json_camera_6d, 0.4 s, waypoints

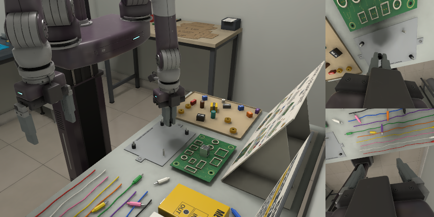R -256 42 668, 2 87 50, -57 42 -71, 94. L 23 42 991, 2 87 50, -89 25 -39, 12. Base. Camera 606, -2 -87 -50
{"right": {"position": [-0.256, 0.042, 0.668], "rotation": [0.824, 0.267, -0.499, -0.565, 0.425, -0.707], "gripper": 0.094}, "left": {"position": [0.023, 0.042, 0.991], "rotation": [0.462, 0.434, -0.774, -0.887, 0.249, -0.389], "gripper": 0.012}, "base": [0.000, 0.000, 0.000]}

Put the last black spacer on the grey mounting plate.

{"right": {"position": [-0.256, 0.041, 0.669], "rotation": [0.824, 0.266, -0.500, -0.566, 0.419, -0.710], "gripper": 0.094}, "left": {"position": [0.003, 0.096, 0.917], "rotation": [0.426, 0.438, -0.792, -0.905, 0.229, -0.360], "gripper": 0.000}, "base": [0.001, 0.000, 0.000]}
